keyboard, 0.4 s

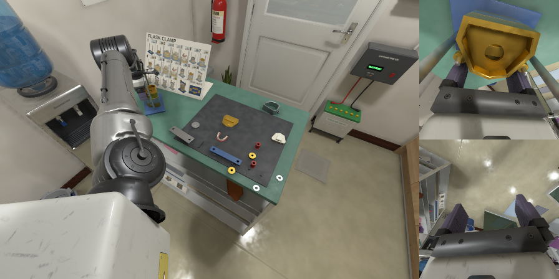R 357 376 -369, 0 100 0, 12 0 -99, 94. L -367 581 764, 0 100 0, 31 0 -95, 76. Base. Head 83 53. Camera 676, 0 80 61, 100 0 0

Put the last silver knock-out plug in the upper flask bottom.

L> a21 r16 s7
